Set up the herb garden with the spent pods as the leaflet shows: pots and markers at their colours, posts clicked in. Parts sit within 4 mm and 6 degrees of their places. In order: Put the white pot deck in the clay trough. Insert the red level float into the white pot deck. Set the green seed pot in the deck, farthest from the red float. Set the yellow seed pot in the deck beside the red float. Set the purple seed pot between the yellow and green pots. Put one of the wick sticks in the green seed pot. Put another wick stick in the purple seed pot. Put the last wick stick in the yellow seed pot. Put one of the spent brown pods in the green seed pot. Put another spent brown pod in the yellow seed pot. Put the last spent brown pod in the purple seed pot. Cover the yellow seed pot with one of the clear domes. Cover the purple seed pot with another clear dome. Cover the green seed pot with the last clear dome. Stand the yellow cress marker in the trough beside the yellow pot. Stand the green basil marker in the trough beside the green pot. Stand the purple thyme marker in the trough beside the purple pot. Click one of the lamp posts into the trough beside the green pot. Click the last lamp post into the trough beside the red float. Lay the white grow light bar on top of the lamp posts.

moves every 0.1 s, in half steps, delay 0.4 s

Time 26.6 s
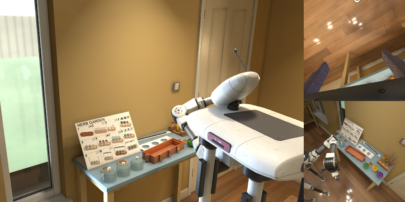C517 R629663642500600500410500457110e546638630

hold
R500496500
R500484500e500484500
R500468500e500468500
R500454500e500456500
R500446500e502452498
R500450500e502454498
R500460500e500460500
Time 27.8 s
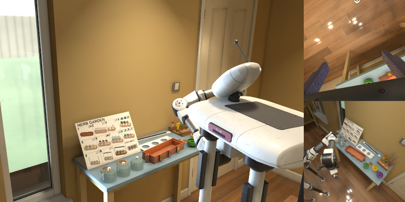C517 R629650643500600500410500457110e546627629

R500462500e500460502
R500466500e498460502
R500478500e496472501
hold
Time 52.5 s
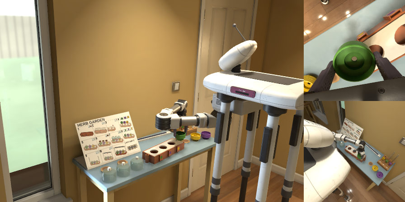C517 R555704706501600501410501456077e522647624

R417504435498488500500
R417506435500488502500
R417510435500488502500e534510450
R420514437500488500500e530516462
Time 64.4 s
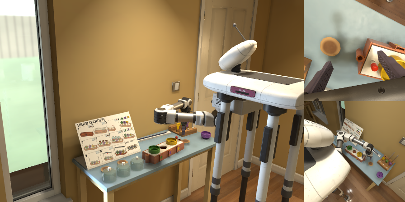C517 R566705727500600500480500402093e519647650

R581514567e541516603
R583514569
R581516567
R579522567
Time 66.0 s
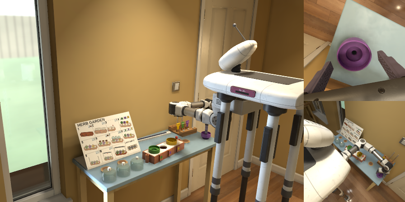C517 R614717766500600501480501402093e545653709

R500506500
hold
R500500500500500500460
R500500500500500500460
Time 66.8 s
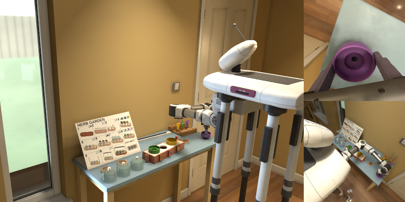C517 R614726767500600501480501402077e545657709

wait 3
R486478488
R470456473e470486469
R448446456e455480449
R434454442
R425460434
R424464430
R422466430
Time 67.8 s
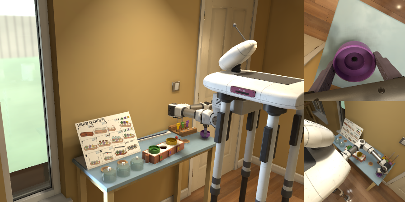C517 R612723765500600501480501402077e542656706

R422468430
R420470429
R420470429e466488392
R422470430
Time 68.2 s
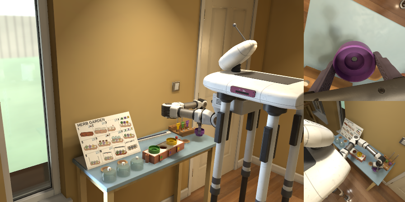C517 R597713751500600501480501402077e530651689

R422472430
R420474429
R420476427
R420476429
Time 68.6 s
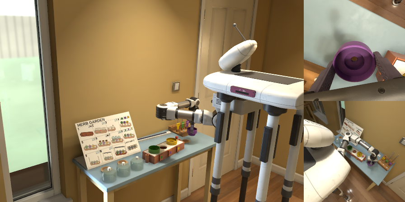C517 R580706737500600501480501402077e521647667

R422478430e514500393
R420484429
R418488427
R418494427
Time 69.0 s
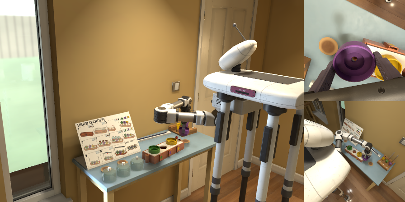C517 R563701722500600501480501402077e519644642

R420504427
R423524432
R430542439
R452554458
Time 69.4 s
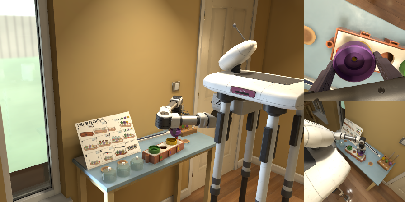C517 R546697707500600501480501402077e523644620

R475554478
R491534493
R498512498
hold
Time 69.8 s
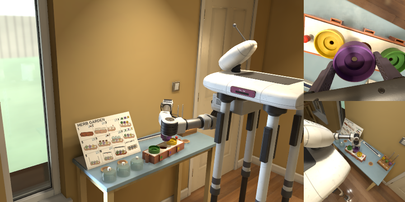C517 R531700695500600501480501402077e530648603

R502500500
R502502502
R502510502
R500520500
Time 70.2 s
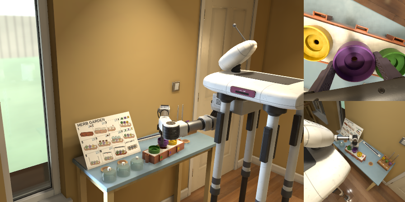C517 R526709691500600501480501402077e532651600

R500524500
R500526500e502522500
R500526500e502522500
R500524500
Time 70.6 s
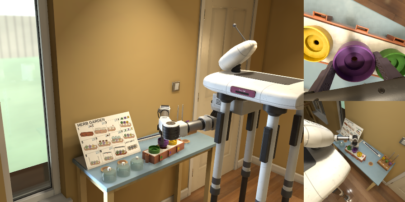C517 R526709691500600501480501402077e531651600

R500514498
hold
R500500500
hold
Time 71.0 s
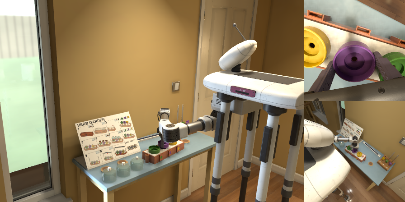C517 R526715691500600501480501402077e532655600

R500500502500500500511
hold
R500500500
hold
hold
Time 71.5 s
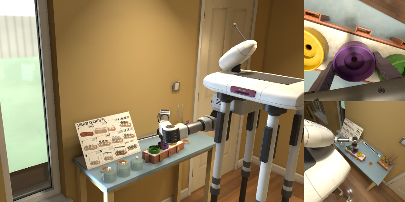C517 R526717690500600501480501402077e532656600

hold
hold
hold
R500470500500500500495
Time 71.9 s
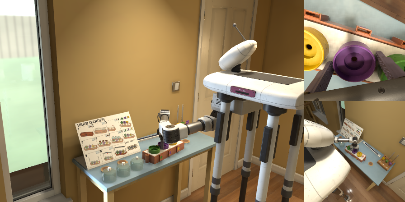C517 R526717691500600501480501402087e532656600

R501440504500500500470
R511422522
R522422544500500500460
R532438568500500500470
R540460583500500498478
R545482592
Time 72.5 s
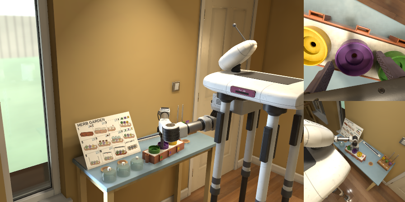C517 R526713691500600501480501402088e531653600

R547494594
R546504596
R546510596500500500497e480506608
R546514596
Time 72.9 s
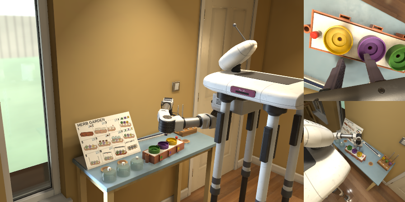C517 R533698703500600501480501402039e525646613

R547518594
R547520594
R547520594
R545522594
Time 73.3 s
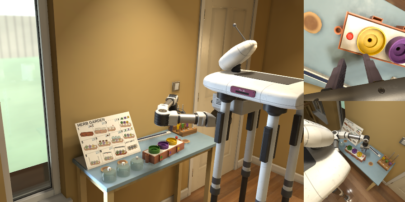C517 R542698721500600500480500402036e520645636

R545524594
R545526594
R545526592
R545530592e538522595
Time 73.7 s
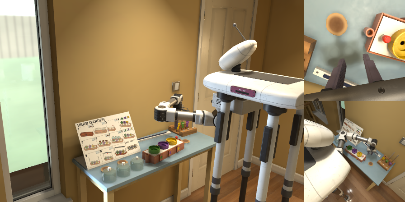C517 R552702740500600500480500402036e520646659

R541534587
R534538570
R523536548
R511522524
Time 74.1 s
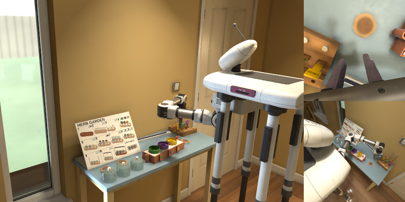C517 R562707762500600500480500402036e526648680

hold
hold
R500500500
R500504500
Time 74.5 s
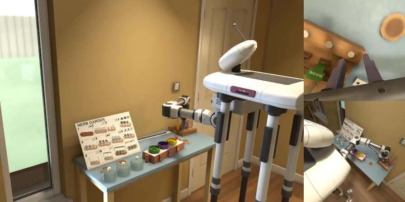C517 R570715777500600501480501402036e533652695

R500520500
R500534500500500500486
R500530500
R500518500
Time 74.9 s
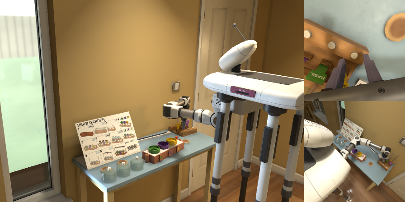C517 R570715778500600501480501402036e534653695

hold
hold
R500500500500500500478
hold
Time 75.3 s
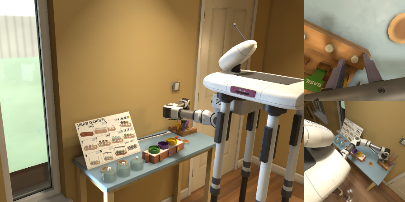C517 R570721778500600501480501402036e534655695

hold
hold
hold
hold
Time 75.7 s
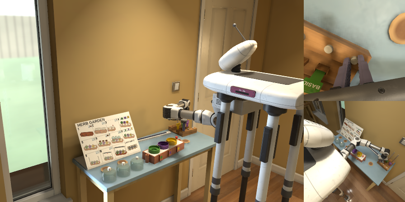C517 R570722778500600501480501402015e534656695

R500476500
R500450500
R498434498
R495432491
R483432467
R467434440
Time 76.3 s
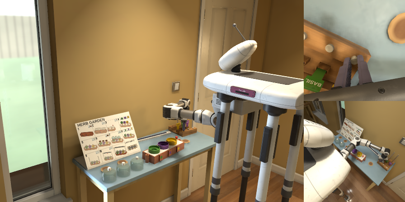C517 R570720778500600501480501402014e534655695

R454448418
R451462410e461488409
R448476405e464498402
R446484403
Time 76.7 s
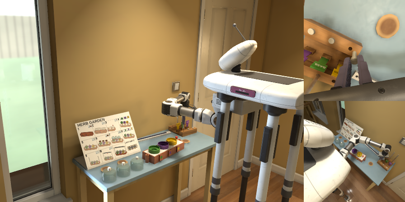C517 R568704774500600501480501402014e532647692

R446488401
R446490401
R446494401
R444496401
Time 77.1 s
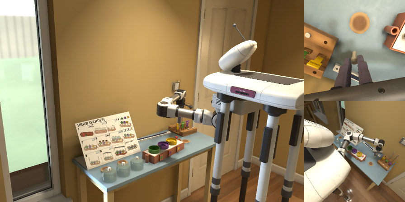C517 R559697757500600501480501402014e523644674

R444498401
R446498401
R446500403
R446500403e524514394
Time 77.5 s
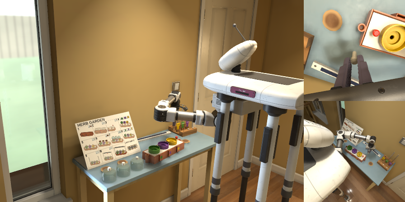C517 R547695737500600501480501402014e519643651

R446502401
R446502401
R446506401
R446506403
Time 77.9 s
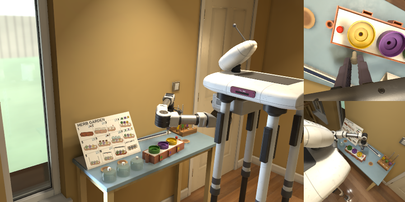C517 R534695714500600501480501402014e521644627

R446508403
R448512405
R457520421e541520445
R470524443e530518462
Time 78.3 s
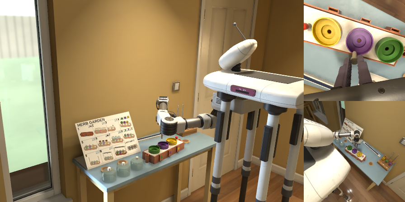C517 R522696693500600501480501402014e528647606

R482516471e515512482
R493504491
hold
hold
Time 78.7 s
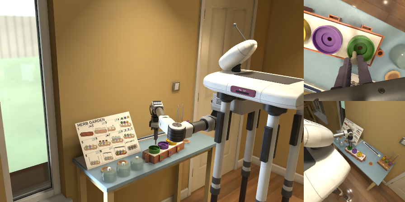C517 R513698677500600501480501402014e538649590

R500516500
R500530500
R500536500
R500536500
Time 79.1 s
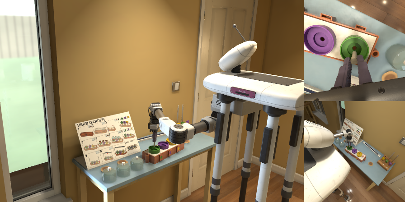C517 R511700673500600500480500402014e540651588

R500536500
R500536500
R500536500
R500534500
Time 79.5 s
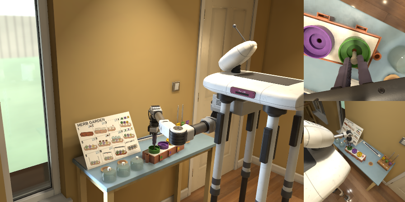C517 R511705673500600500480500402014e540653588

R500520500
R500506500
R500500500
hold
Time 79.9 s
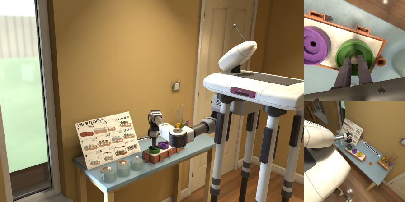C517 R511713673500600501480501402014e540657588

R500500500500500500510
hold
hold
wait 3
R502468502
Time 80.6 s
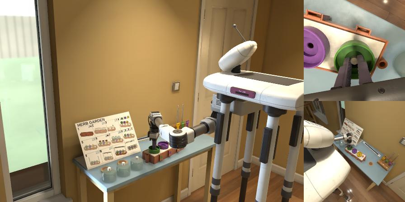C517 R511715673500600501480501402016e541658588

R505434509500500500507
R518420531
R534428558500500500510
R549446580e455474560
R555466591500502500511e451484573
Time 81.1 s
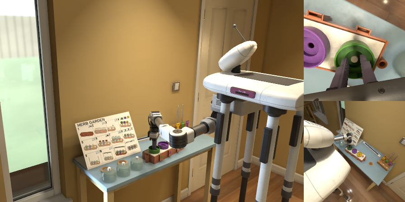C517 R511715673500600501480501402024e540657588

R558484596e451492584
R558494598
R560502600
R558506600
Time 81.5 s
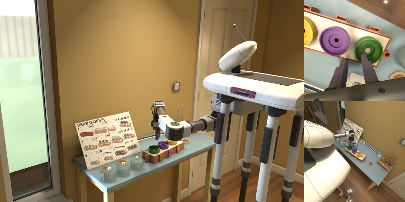C517 R517699684500600500480500402034e534649595

R558510598
R558512598
R558512598
R560514598
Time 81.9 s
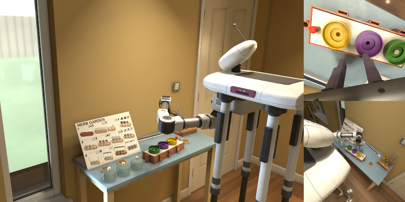C517 R530696704499600500479500402035e525647614

R558518598
R558518598e503514614
R558518596
R558520596
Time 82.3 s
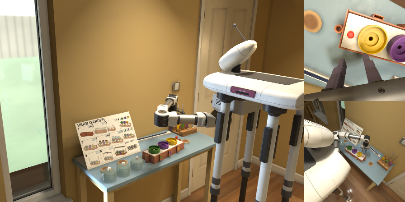C517 R542699724500600500479500402035e519646637

R558520596
R558520598
R556522597
R556524595
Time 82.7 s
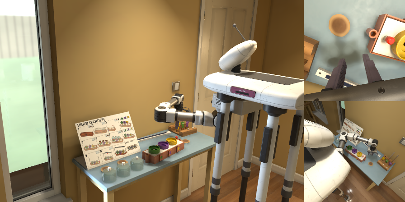C517 R553702742500600500479500402035e520648661

R556528595
R555530591
R545534576
R532534555
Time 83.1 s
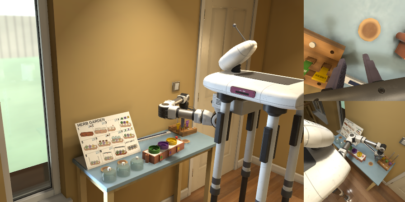C517 R566706762500600500479500402035e527649684

R516522531
hold
R498500500
hold
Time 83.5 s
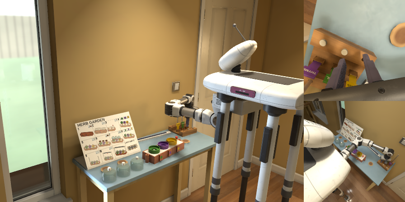C517 R579713783500600500479500402035e539652702

R500504500
R500518500
R498534500500500500487
R498532500
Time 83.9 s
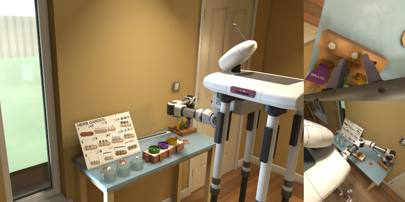C517 R581716787500600501479501402035e542653706

R500518500e502518500
hold
hold
R500500500
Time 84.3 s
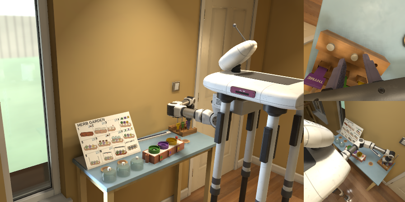C517 R581719787500600501479501402035e542655705

R500502500500500500478
hold
hold
hold
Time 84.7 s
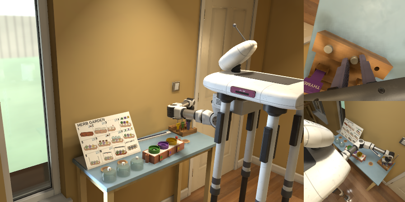C517 R581721787500600501479501402022e542657705

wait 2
R500476500
R500450500
R498432498
R495430491
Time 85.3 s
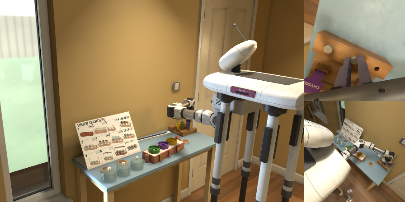C517 R581721787500600501479501402014e542657705

R481430467
R467434440
R454446418
R449462407
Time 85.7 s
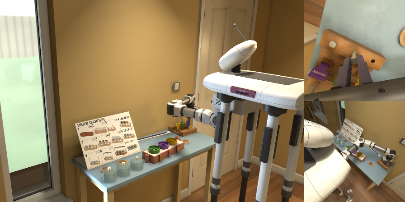C517 R581711787500600501479501402014e541653705

R446476403
R444484401
R444488399e461502395
R444492399e468504392
